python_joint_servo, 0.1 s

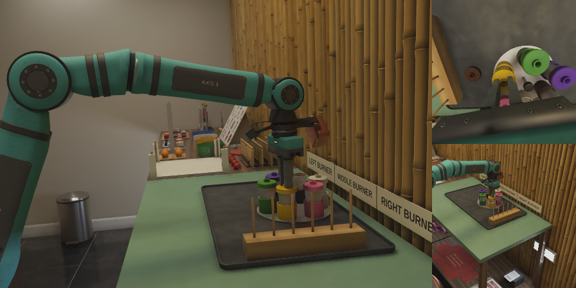R joints -29 17 84 0 78 -2, 732 367 906, 0 0 -100, -50 86 0, 16. Base. Camera 806 -617 1168, -25 96 -15, 97 24 -6
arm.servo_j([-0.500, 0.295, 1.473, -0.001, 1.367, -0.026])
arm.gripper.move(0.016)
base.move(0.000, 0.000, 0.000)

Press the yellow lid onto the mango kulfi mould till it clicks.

arm.servo_j([-0.500, 0.306, 1.502, -0.002, 1.336, -0.027])
arm.gripper.move(0.010)
